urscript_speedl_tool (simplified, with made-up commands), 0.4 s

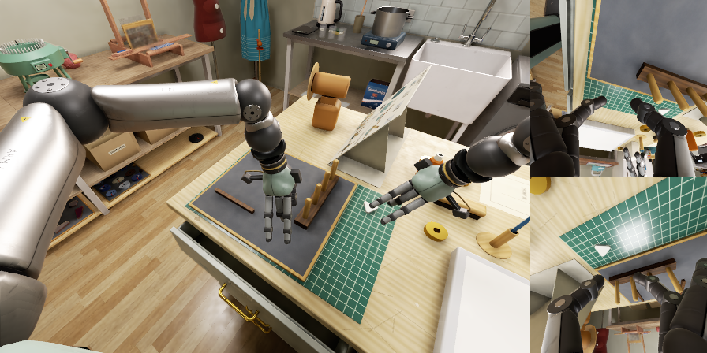R 369 495 396, -24 91 33, -82 -1 -57, 42, tips 0 -30 145, 23 102 129, 0 29 147, -23 99 132. L 66 498 358, 30 94 -13, 34 2 94, 35, tips 0 27 145, 23 -102 129, 0 -25 147, -23 -100 132. Base. Head 8 46. Camera 672, 0 72 69, 100 0 0

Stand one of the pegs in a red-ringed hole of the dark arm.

right: speedl(in_tool([0.000, 0.000, 0.000, 0.00, 0.00, 0.00]), a=5)
right: rq_move(170)
right: set_thumb([0.000, 0.000, 0.000])
right: set_index([0.000, 0.000, 0.000])
right: set_middle([0.000, 0.000, 0.000])
right: set_ring([0.000, 0.000, 0.000])
left: speedl(in_tool([-0.024, 0.164, 0.003, -0.27, 0.02, -0.67]), a=5)
left: rq_move(186)
left: set_thumb([0.000, 0.000, 0.000])
left: set_index([0.000, 0.000, 0.000])
left: set_middle([0.000, 0.000, 0.000])
left: set_ring([0.000, 0.000, 0.000])
set_base([0.000, 0.000, 0.000])
set_head([0.00, 0.00])
